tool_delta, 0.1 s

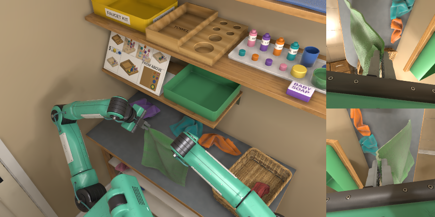R 71 928 668, 13 85 52, -53 50 -69, 6. L -108 930 803, 46 85 25, 53 -50 68, 5. Base. Camera 1362, -3 71 70, 100 4 0

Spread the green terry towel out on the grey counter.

R500500500500500500499 L500500500500500500499 B500500500
